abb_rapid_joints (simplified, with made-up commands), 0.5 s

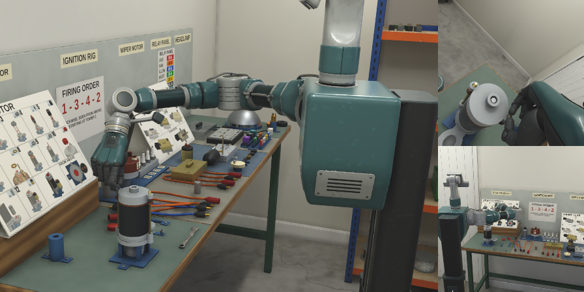R joints 81 51 -85 86 116 -68 -62, 546 -151 178, 0 -2 -100, 0 100 -2, 0, tips 18 34 107, 19 54 108, 6 43 66, -10 40 59, -21 40 54. Torso joints 785. Base. Camera 158 1017 656, 11 -95 -28, -99 -13 4
MoveAbsJ [81.1,50.9,-85.0,86.2,115.7,-68.3,-61.5], v10, fine, tool0;
g_MoveTo 0.0;
Set_thumb [18.1,34.0,106.7];
Set_index [18.8,54.3,107.9];
Set_middle [6.3,43.4,66.4];
Set_ring [-9.7,40.2,58.7];
Set_little [-21.2,39.7,53.5];
Set_torso [784.8];
Set_base [0.0,0.0,0.0];

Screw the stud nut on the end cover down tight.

MoveAbsJ [83.5,59.8,-91.7,106.7,79.0,-47.5,9.5], v200, fine, tool0;
Set_thumb [19.0,45.0,101.1];
Set_index [21.0,43.8,101.7];
Set_middle [6.6,44.5,62.7];
Set_ring [-10.7,42.0,56.2];
Set_little [-21.1,40.5,52.2];
Set_torso [789.5];
Set_base [0.1,0.0,0.0];
